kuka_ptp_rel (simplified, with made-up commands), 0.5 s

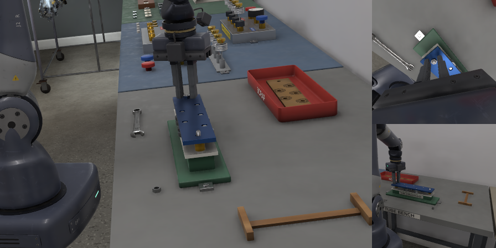R joints -28 13 99 0 67 128, 375 171 87, 1 1 -100, 99 -17 0, 19. Torso joints 399. Base. Camera 620 -1034 454, -19 92 -34, 98 17 -9

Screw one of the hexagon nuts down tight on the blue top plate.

PTP_REL {A1 -0.18, A2 0.25, A3 -0.29, A4 -0.24, A5 0.46, A6 -57.16}
